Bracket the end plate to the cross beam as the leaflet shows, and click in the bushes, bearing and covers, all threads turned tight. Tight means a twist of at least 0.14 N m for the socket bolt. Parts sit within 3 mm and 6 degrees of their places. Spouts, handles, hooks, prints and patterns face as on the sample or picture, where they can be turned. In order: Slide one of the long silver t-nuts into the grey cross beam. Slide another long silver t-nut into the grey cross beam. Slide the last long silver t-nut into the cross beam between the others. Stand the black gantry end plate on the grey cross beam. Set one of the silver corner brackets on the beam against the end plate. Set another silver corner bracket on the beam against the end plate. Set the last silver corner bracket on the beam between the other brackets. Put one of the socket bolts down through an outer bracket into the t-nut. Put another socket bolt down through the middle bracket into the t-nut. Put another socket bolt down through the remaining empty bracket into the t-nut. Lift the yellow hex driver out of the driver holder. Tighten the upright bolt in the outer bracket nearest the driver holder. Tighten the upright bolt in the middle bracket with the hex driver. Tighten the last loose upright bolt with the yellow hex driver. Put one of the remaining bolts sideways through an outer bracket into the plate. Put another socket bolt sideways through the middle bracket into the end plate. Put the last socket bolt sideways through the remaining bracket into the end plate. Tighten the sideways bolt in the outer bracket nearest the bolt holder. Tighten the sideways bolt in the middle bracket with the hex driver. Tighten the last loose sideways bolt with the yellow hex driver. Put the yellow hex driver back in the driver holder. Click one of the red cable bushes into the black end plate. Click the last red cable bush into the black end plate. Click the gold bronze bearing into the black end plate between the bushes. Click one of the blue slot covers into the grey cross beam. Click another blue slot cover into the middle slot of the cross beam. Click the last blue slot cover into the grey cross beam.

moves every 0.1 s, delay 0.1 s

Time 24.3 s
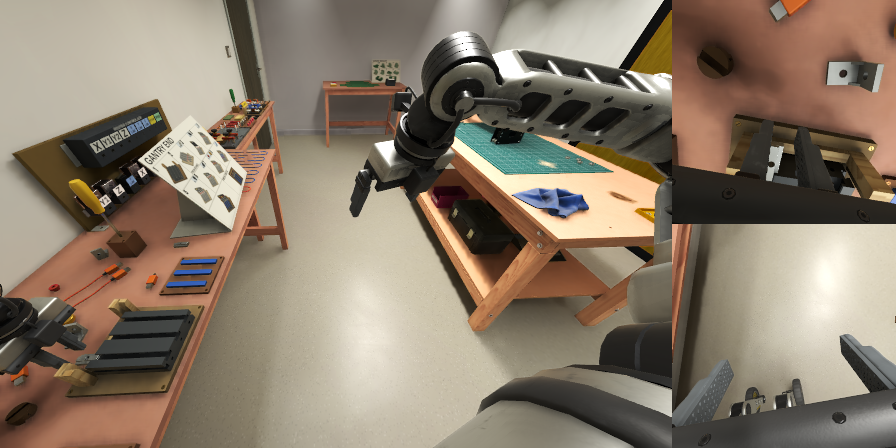C540 R522560335485593534592500540110e601521307 L367625296501600500499500600023e376536232

L500500509
L501500506
L502500503
L505499501
L510499500
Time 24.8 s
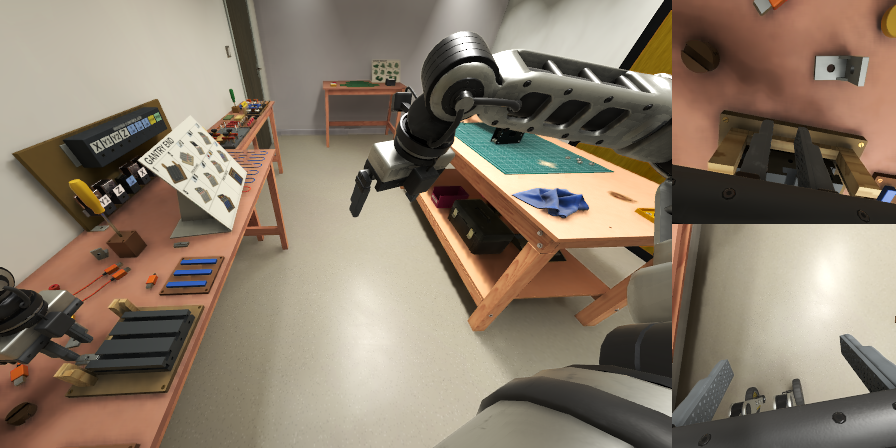C540 R522560335485593534592500540110e601521307 L368625299501600500499500600023e378537235

L513499500
L515499500
L514499501
L511499501
L508500500
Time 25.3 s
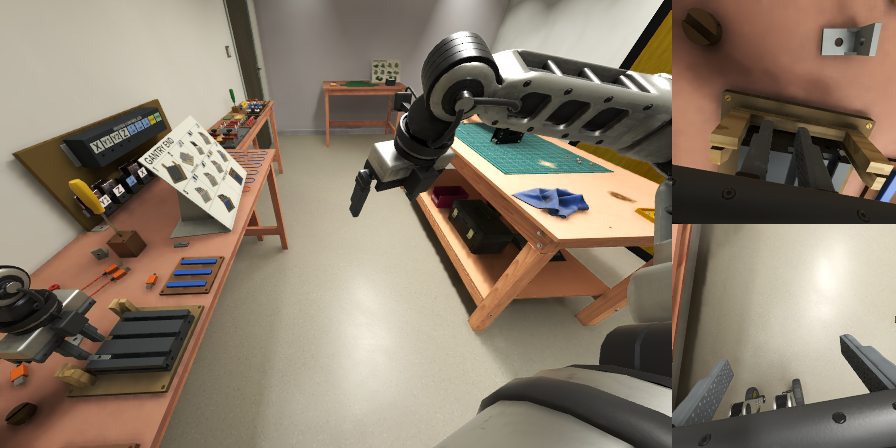C540 R522560335485593534592500540110e601521307 L375625299501600501499499600023e377536235

L505500500
hold
hold
L500499500
L499497500
L497492500
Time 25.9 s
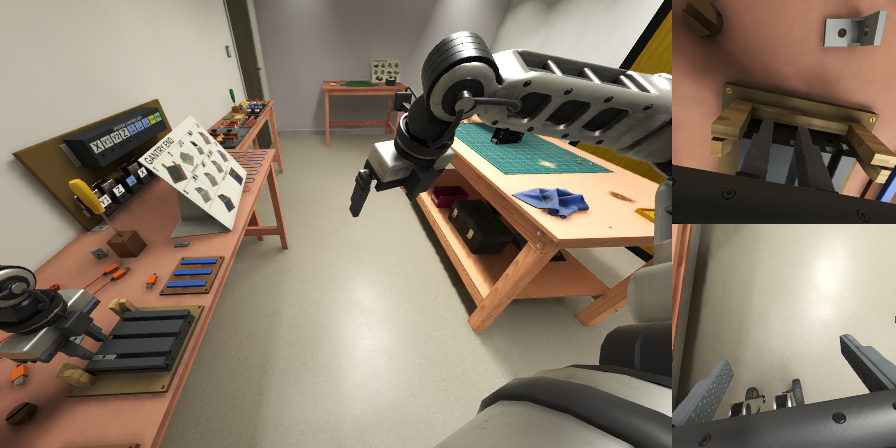C540 R522560335485593534592500540110e601521307 L377625299501600500499500600023e377536235

L494484500
L494478500e498487496
L496473500
L498475500
L499482499
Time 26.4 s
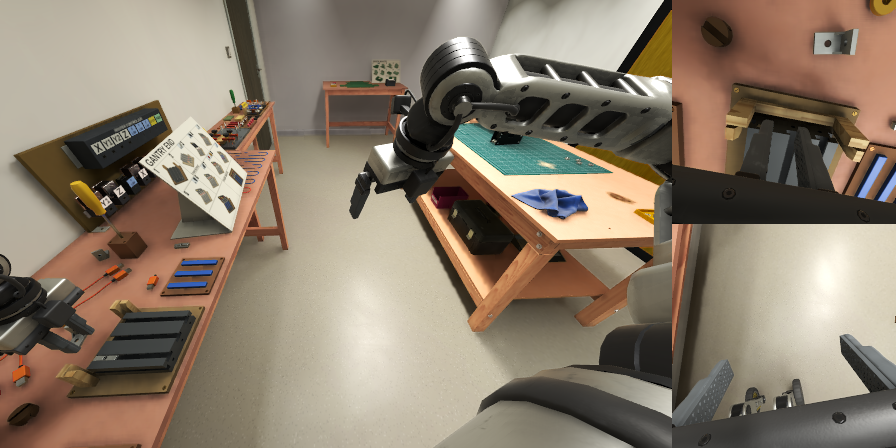C540 R522561335485593534592500540110e601522307 L374615299500600501499499600023e377532233

L500490500
L500496500
L500499500
hold
hold
L500494500
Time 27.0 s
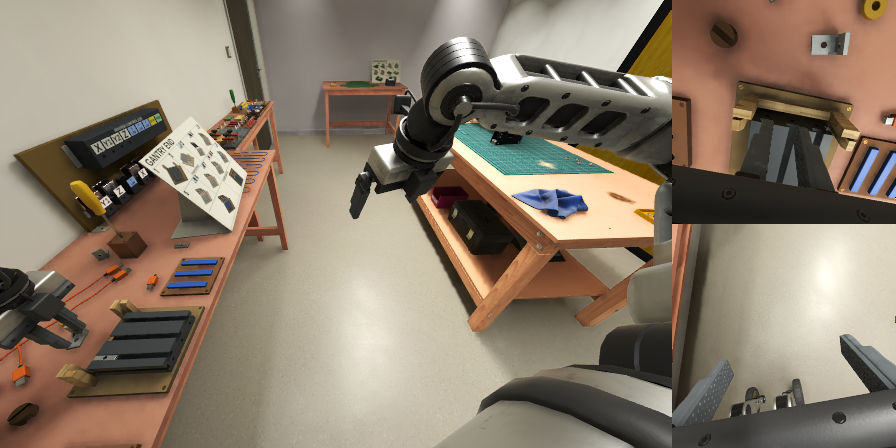C540 R522561335485593534592500540110e601522307 L374611299501600501499499600023e376530232

L500487500
L500479500
L500475500
L500477500
L500483500
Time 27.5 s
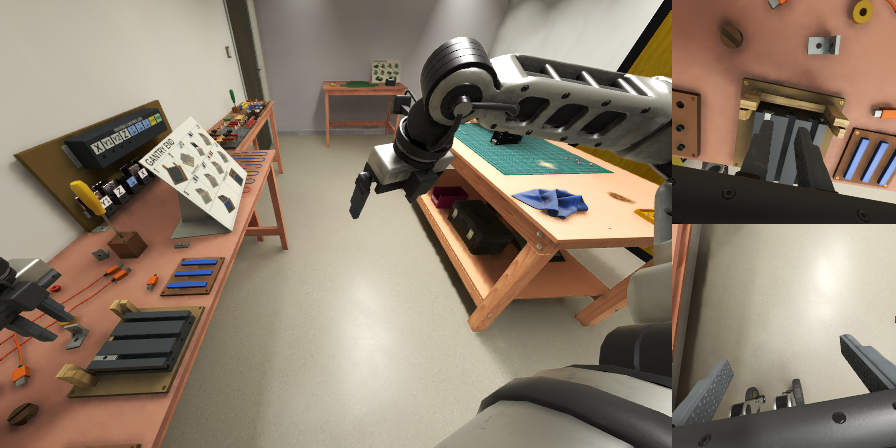C540 R522561335485593534592500540110e601522307 L374602299501600501499499600023e376527230

L500492500
L500498500
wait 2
B503500499
B513500496
B528500493
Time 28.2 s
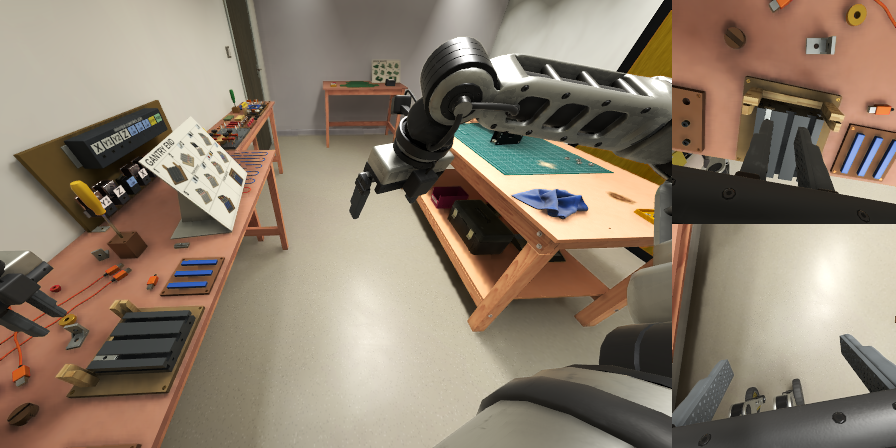C540 R522561335485593534592500540110e601522307 L374598299501600501499499600023e376526229

B542500489
B552499486
B558499484
B561499483
B560499483
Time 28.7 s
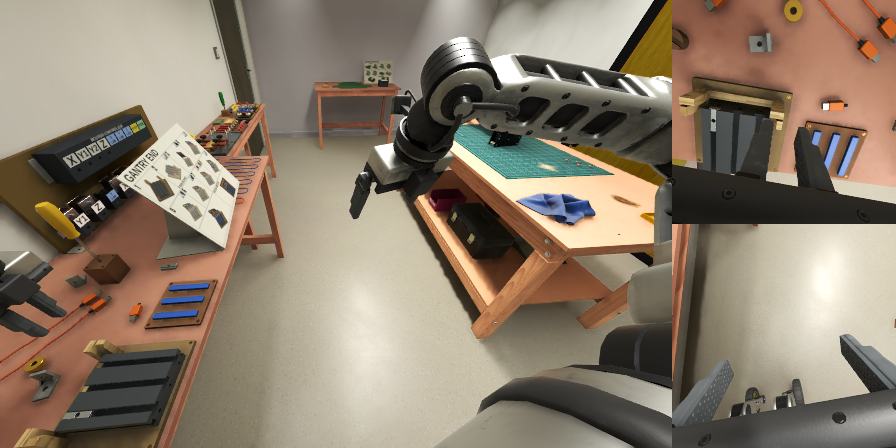C540 R522561335485593534592500540110e601522307 L374599299501600501499499600023e376526229

B554499485
B544499488
B532500491
B518500495
hold
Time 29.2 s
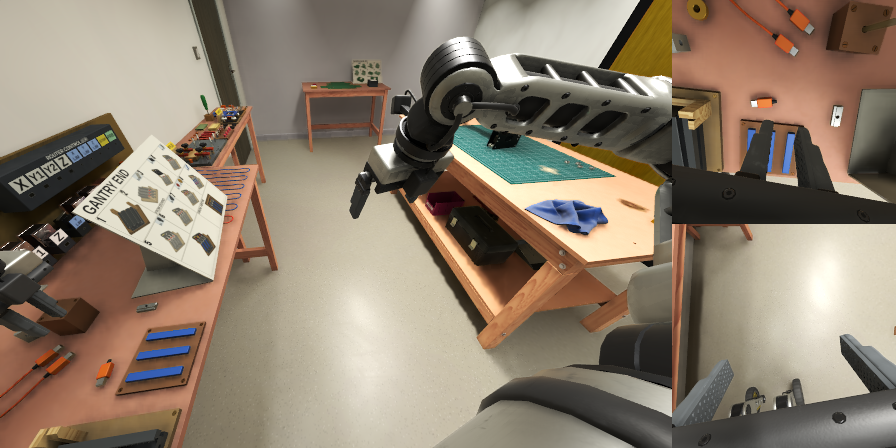C540 R522561335485593534592500540110e601522306 L374599299501600500499500600023e376526229

hold
hold
hold
hold
hold
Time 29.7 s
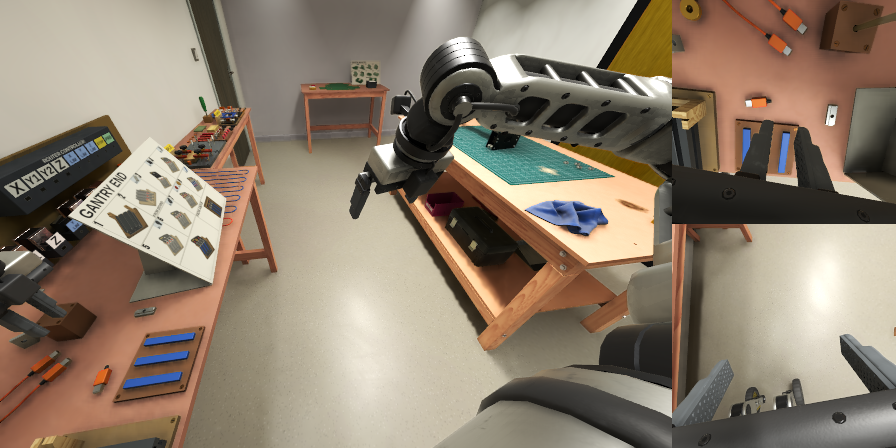C540 R522561335485593534592500540110e601522307 L374599299501600500499500600023e376526229

hold
L500505505500499500491
L501511512501497500500
L502521522501495500500
L502530531502493501500
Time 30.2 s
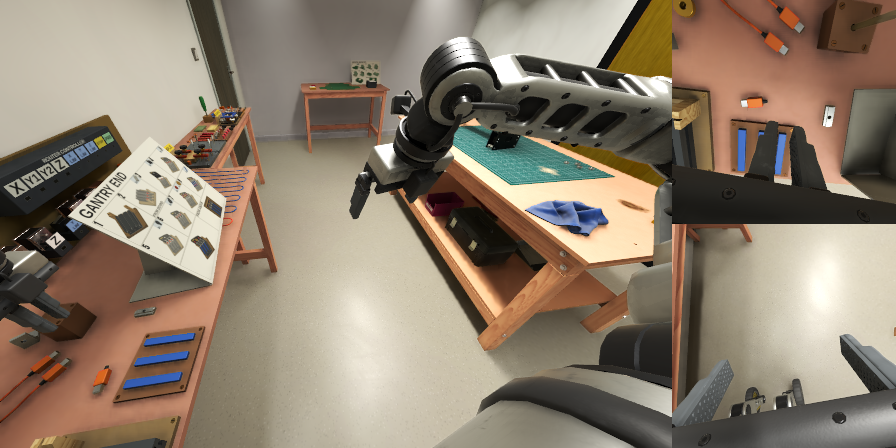C540 R522561335485593534592500540110e601522307 L374601302501600501497499600014e376527232

L502539539502491501500
L501543541502491501500
L500540535502492501500
L499534526502494501500
L498523515502496500500
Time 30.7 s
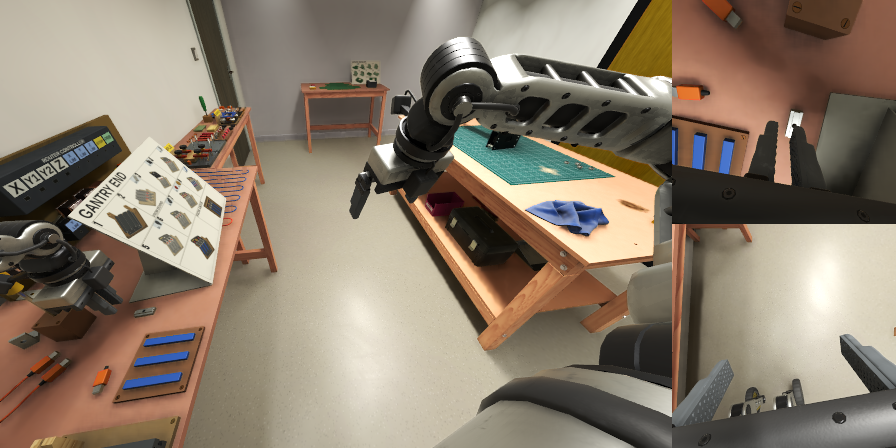C540 R522561335485593534592500540110e601522307 L375620320499600503482497598014e386539252

L498514506
L498506502
hold
hold
hold
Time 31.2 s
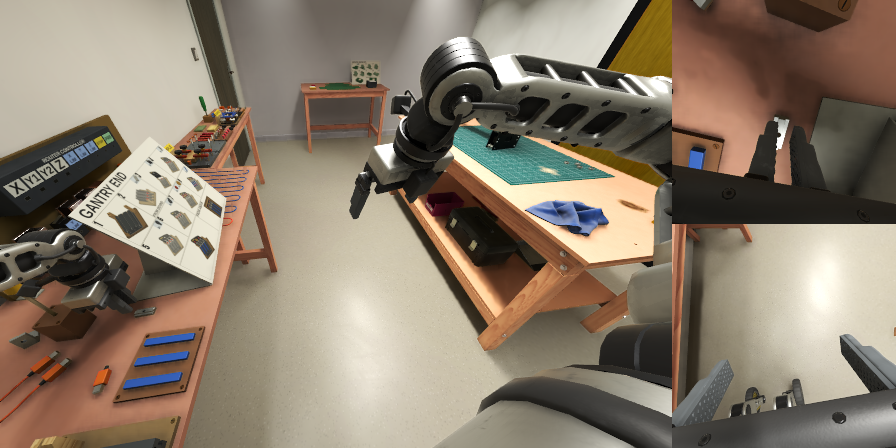C540 R522561335485593534592500540110e601522307 L375627324499600505479495598014e391545257

L499502499500501501500
L499505499
L499509498500501500500
L498511499500501500500
L498511499
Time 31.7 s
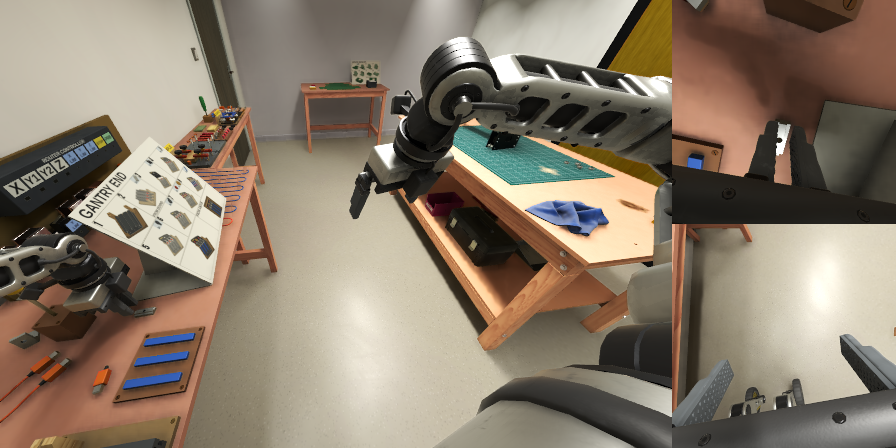C540 R522561335485593534592500540110e601522307 L374630324499600505480495598014e391546257

L498510500500501500500
L499508500
L500505500
L499503500
hold
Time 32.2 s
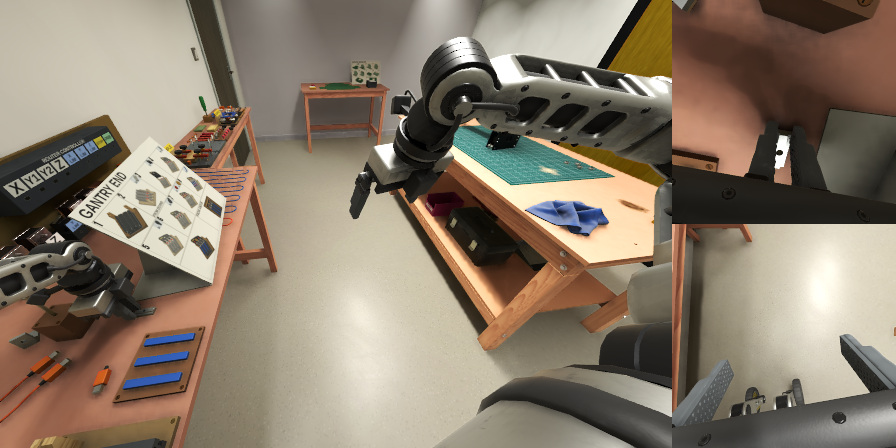C540 R522561335485593534592500540110e601522307 L374634324499600505481495598014e393549258

L500502500
hold
L500502500500500500486
hold
hold
hold
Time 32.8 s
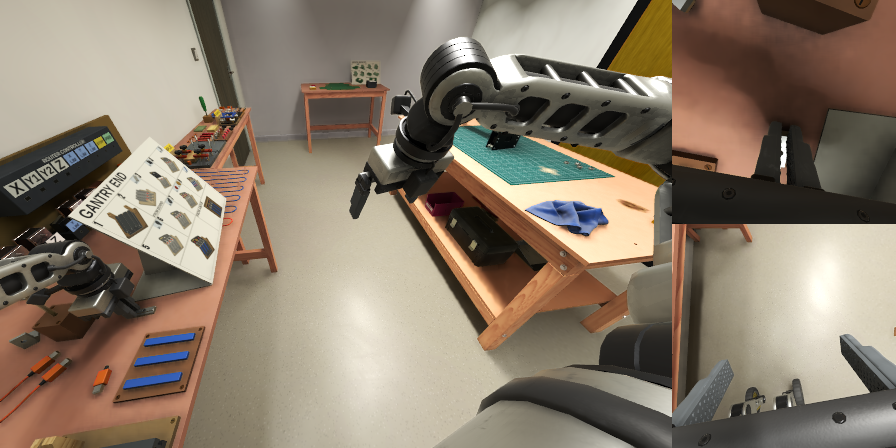C540 R522561335485593534592500540110e601522307 L373634324499600505481495598007e393550258

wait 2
L500499499
L500494498
L500486495
L502479488
L503475474
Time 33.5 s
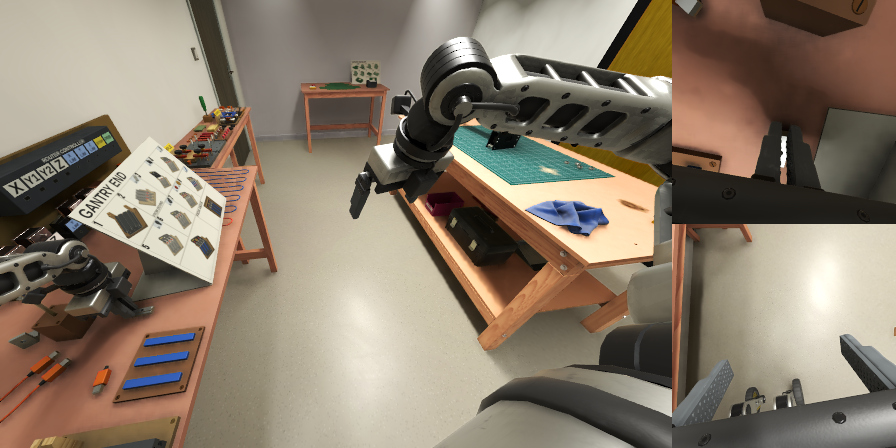C540 R522561335485593534592500540110e601522307 L374632323499600505481495598007e391547256

L504474460e471468459
Re500497499 L505474449e472470449
L507476442
L507478438498501499500
L506478437
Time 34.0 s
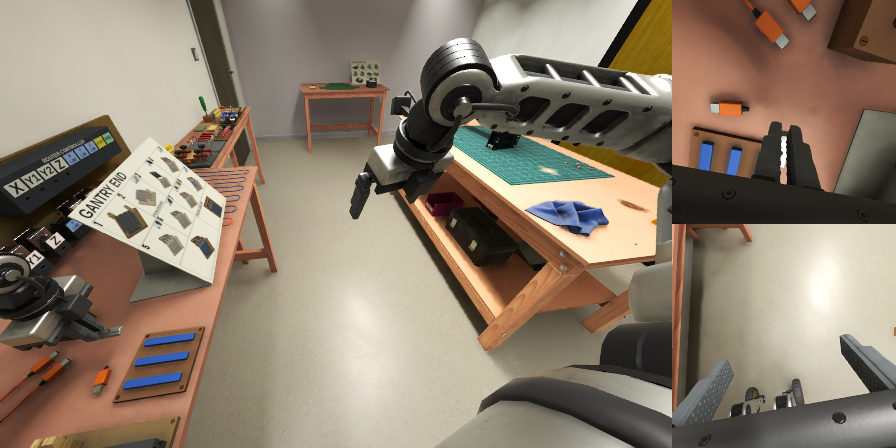C540 R522561335485593534592500540110e601521306 L376618301498600506481494598007e376533232

L504481436498501500500
L503485437498501500500
L503494440498502499500
L502504445497503499500
L502517457
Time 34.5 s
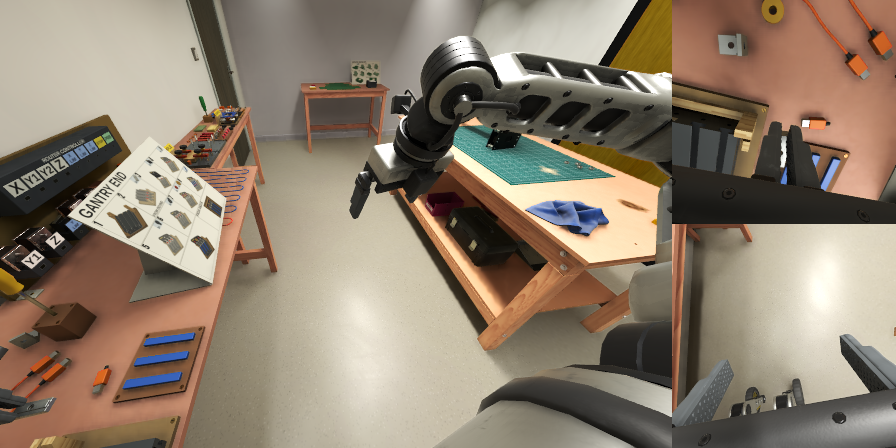C540 R522561335485593534592500540110e601521307 L378610268499600504484496599007e374532198

L502526470498502500500
L502529483498502500500
L502526492
L501518498
L501510500
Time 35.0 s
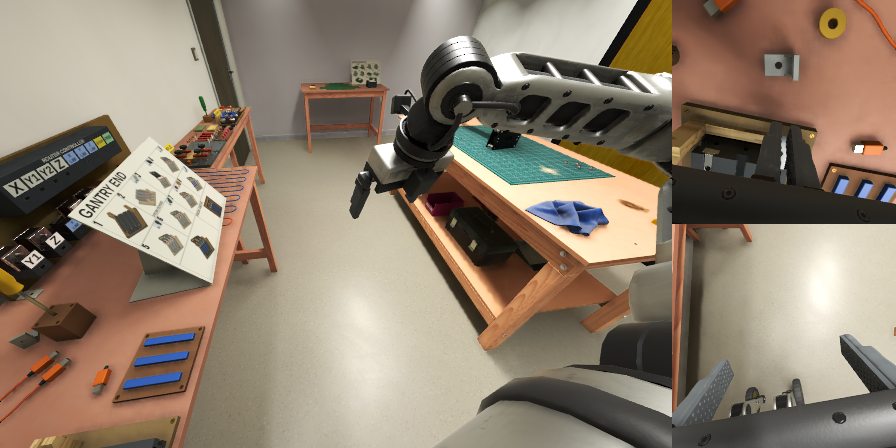C540 R522561335485593534592500540110e601521307 L379622254499600500487500599007e376535189

L500504501
hold
L500500500
hold
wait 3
L502500500
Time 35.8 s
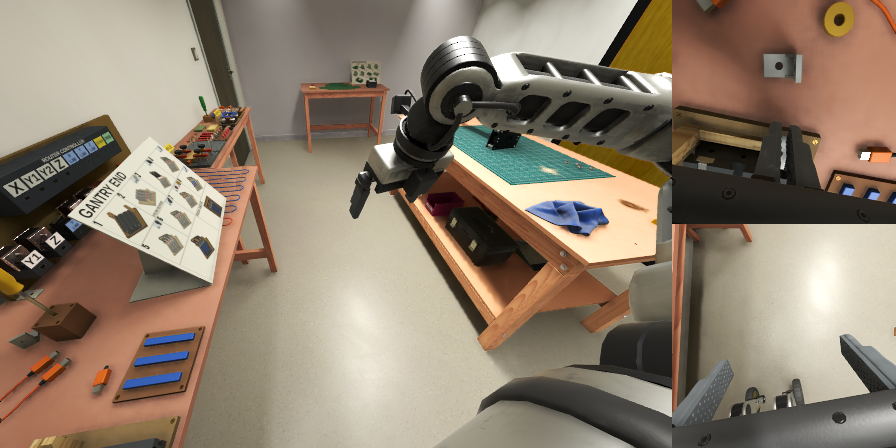C540 R522561335485593534592500540110e601521306 L379625254499600500487500599007e375535190

L504500501500501499500
L505500501
L505499501500501500500
L506499501
L506500501
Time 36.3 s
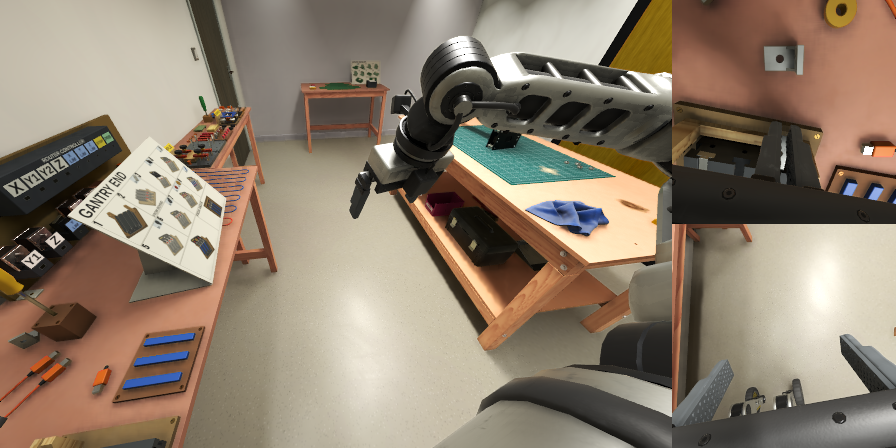C540 R522561335485593534592500540110e601521307 L381625254500600500489500599007e375535191

L506500501
L508500501
L500500500
hold
hold
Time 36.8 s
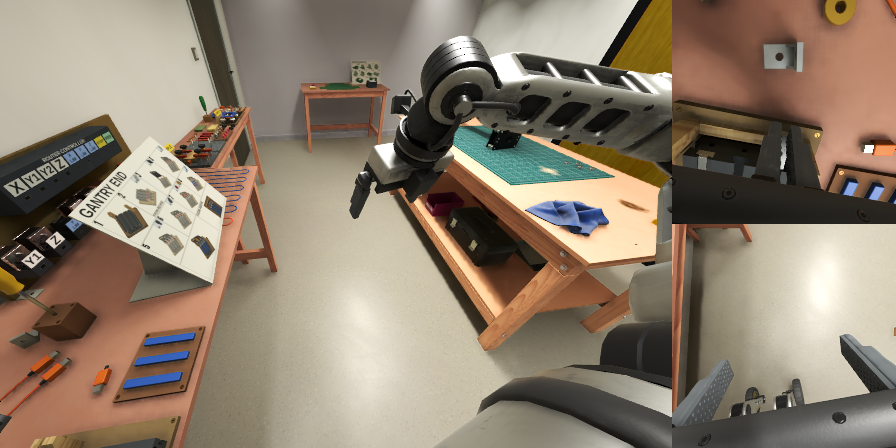C540 R522561335485593534592500540110e601521306 L382625254499600500489500599007e375535191

hold
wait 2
L499500499
L497500499
L496500499
L496499500
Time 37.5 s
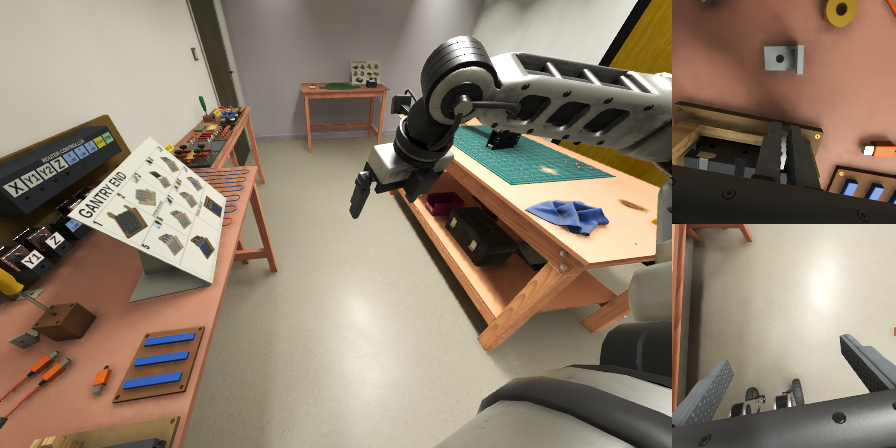C540 R522561335485593534592500540110e601521307 L381625254500600500489500599007e375535191

hold
L499500500
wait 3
L501500500
L502500500500499500500
L503500501
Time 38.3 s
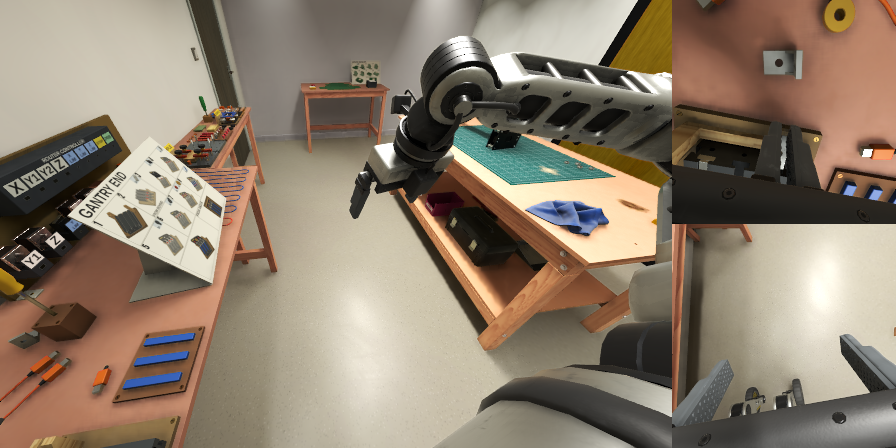C540 R522561335485593534592500540110e601521307 L380625254500600500489500599007e375535190

L504500501
L505500501
L505500501
L506500501
L506499501
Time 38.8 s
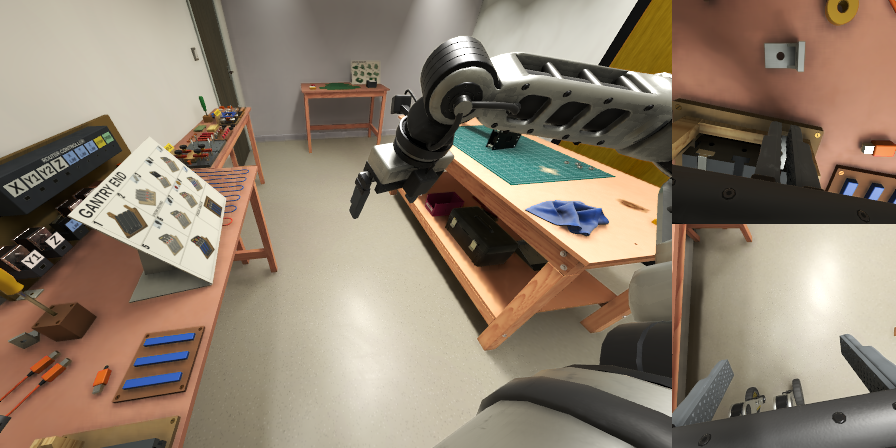C540 R522561335485593534592500540110e601521307 L382625254499600500488500599007e375535191

L504499500
L503500500
hold
L502500500
hold
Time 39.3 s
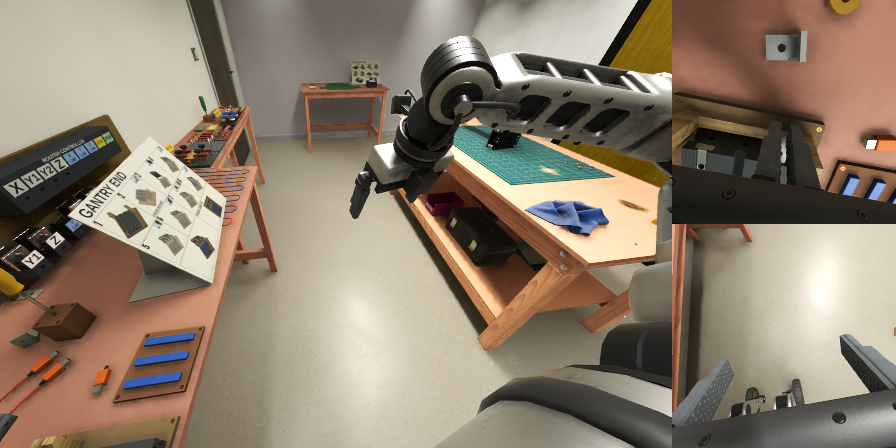C540 R522561335485593534592500540110e601521307 L384625254499600501488499599007e375535191

hold
L501500500500500500516
hold
hold
hold
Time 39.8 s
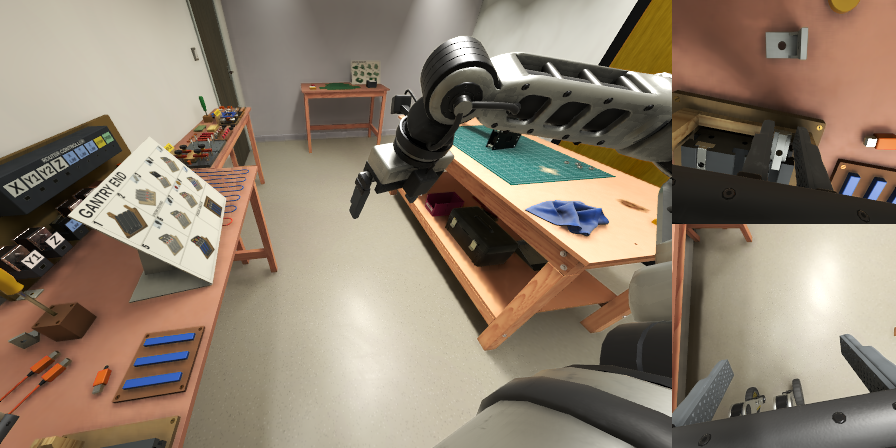C540 R522561335485593534592500540110e601521307 L384625254499600501488499599023e375535191

L499500500
L498500500
L496501499
L494502499
L494502499
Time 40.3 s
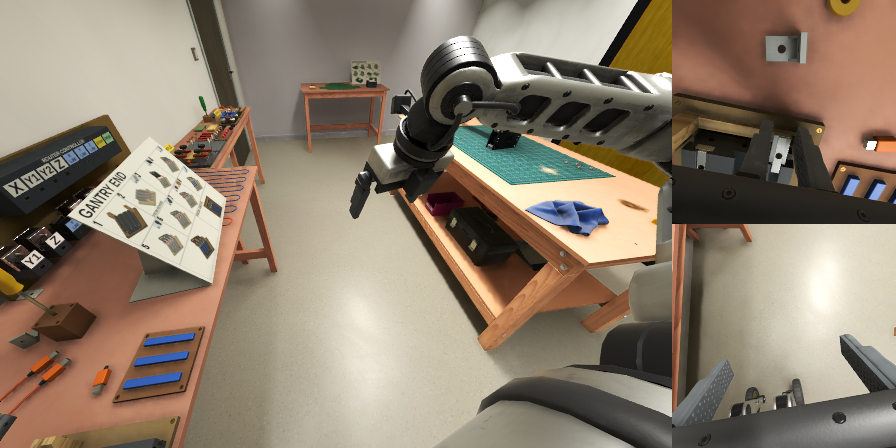C540 R522561335485593534592500540110e601521306 L383625254499600501488499599023e375535191

L495502499
L496501499
L498501497
L500500495
L501500492
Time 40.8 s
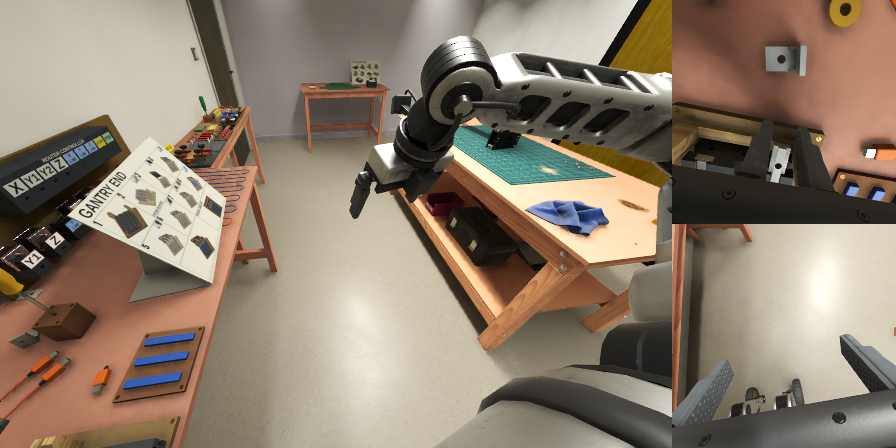C540 R522561335485593534592500540110e601521306 L381626253499600501488499599023e375535191

L501500490
L501500491
L502500494
L503500497
L504500499
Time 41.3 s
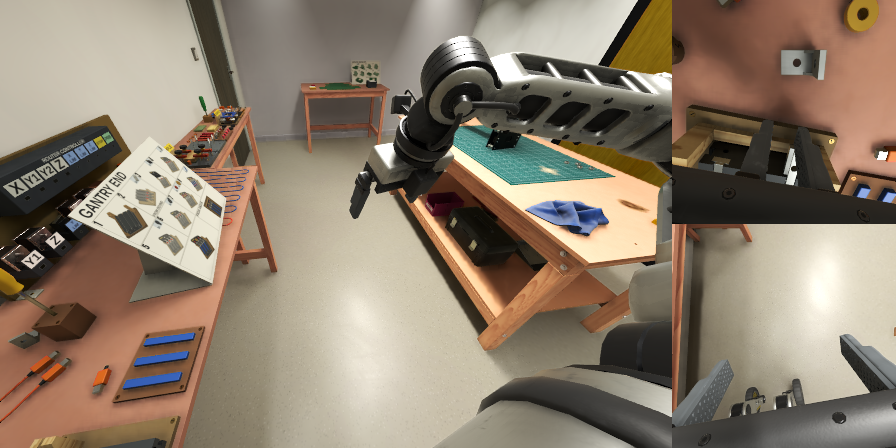C540 R522561335485593534592500540110e601521307 L382626249499600501488499599023e377536186

L508499501
L512499502
L515499502
L515499502
L512499502
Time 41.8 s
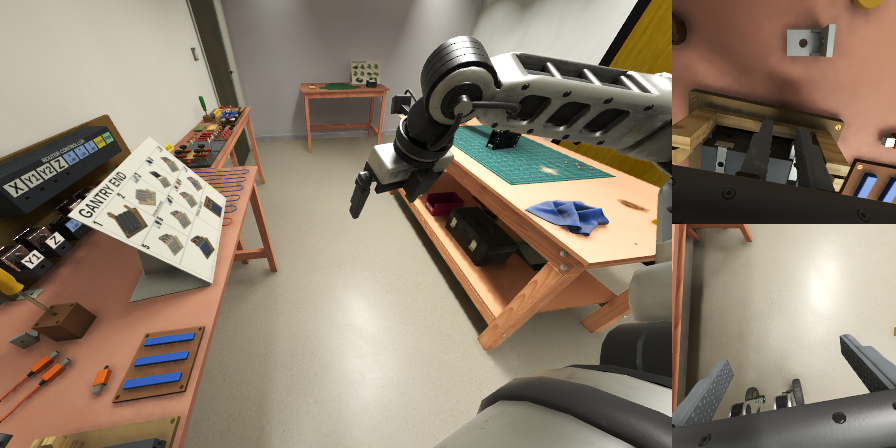C540 R522561335485593534592500540110e601521306 L387626250499600500488499599023e376536187

L509500502
L506500501
hold
L501500500
hold
L499498500
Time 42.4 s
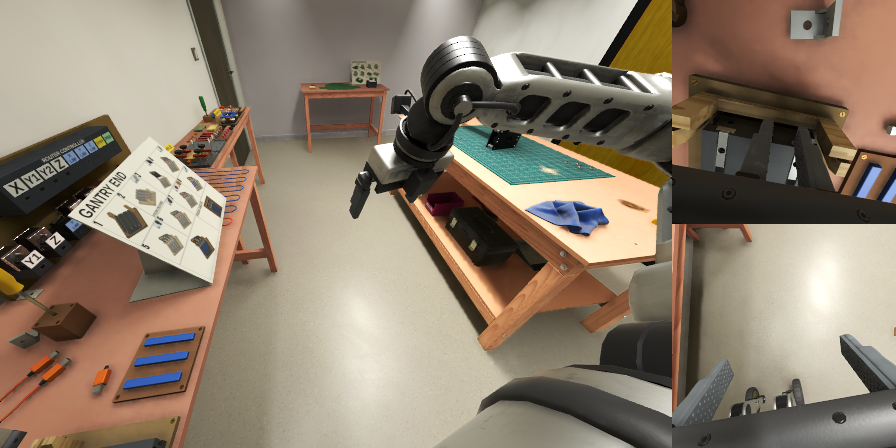C540 R522561335485593534592500540110e601521307 L391625250499600501487499599023e376536188

L497495499
L495487499
L495480499
L495475500
L497474500
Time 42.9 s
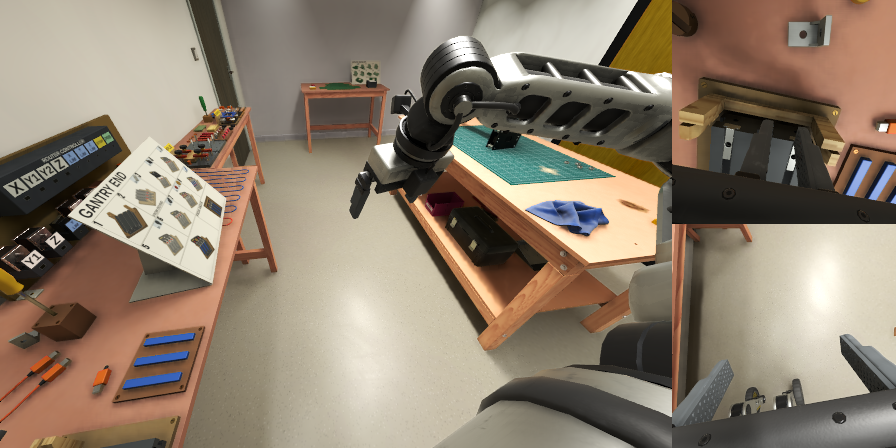C540 R522561335485593534592500540110e601521307 L389619250499600501488499599023e377535185

L499479500
L499486499
L500493499
L500498500
hold
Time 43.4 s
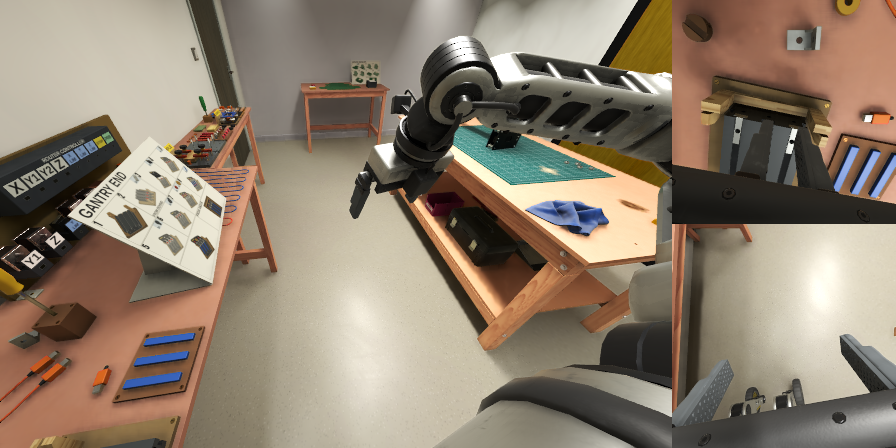C540 R522561335485593534592500540110e601521307 L388611250499600501488499599023e379535181

hold
L496501495500500500491
L490502489500499500500
L482504478
L474505468500498500500
